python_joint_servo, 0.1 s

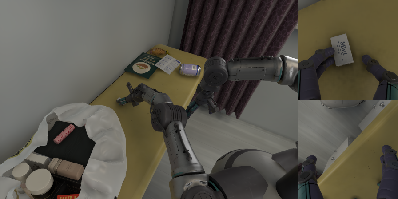R joints 151 -4 55 87 -23 -74 -32, 274 33 190, 0 0 -100, 0 100 0, 83, tips 0 -50 96, 8 49 97, -8 49 97. L joints 101 -9 -16 40 -17 -29 128, 567 211 15, 59 33 -74, 31 -94 -17, 36, tips 0 24 96, 8 -23 97, -8 -23 97. Torso joints 78. Camera -68 365 637, 68 -29 -68, -32 -94 9
right.servo_j([2.628, -0.062, 0.959, 1.512, -0.398, -1.292, -0.553])
right.gripper.move(0.083)
right.move_thumb(0.000, -0.050, 0.096)
right.move_index(0.008, 0.049, 0.097)
right.move_middle(-0.008, 0.049, 0.097)
left.servo_j([1.765, -0.163, -0.278, 0.692, -0.303, -0.512, 2.241])
left.gripper.move(0.036)
left.move_thumb(0.000, 0.024, 0.096)
left.move_index(0.008, -0.023, 0.097)
left.move_middle(-0.008, -0.023, 0.097)
torso.move(0.078)

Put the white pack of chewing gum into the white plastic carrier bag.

left.servo_j([1.821, -0.169, -0.274, 0.739, -0.297, -0.510, 2.228])
left.gripper.move(0.045)
left.move_thumb(0.000, 0.028, 0.096)
left.move_index(0.008, -0.027, 0.096)
left.move_middle(-0.008, -0.027, 0.096)
